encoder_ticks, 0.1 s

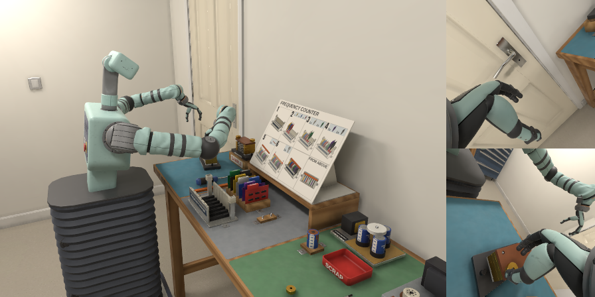R joints 79 31 -48 78 -110 99 98, 507 7 109, 0 0 -100, -33 94 0, 40, tips 13 13 105, 18 66 105, 3 65 105. L joints 47 82 -23 97 95 -81 49, 562 416 147, 0 0 -100, -100 0 0, 66, tips 13 0 104, 18 -78 105, 3 -79 106. Torso joints 212. Base. Camera -76 -1472 658, 38 86 -33, 91 -41 -2
2952,2405,1500,2939,794,3175,3168,40,13,13,105,18,66,105,3,65,105,2585,2976,1784,3150,3133,1123,2604,66,13,0,104,18,-78,105,3,-79,106,212,0,0,2048

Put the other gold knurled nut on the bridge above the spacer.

2956,2407,1501,2939,796,3178,3167,40,13,13,105,18,66,105,3,65,105,2585,2976,1784,3150,3133,1123,2604,66,13,0,104,18,-78,105,3,-78,106,212,0,0,2048
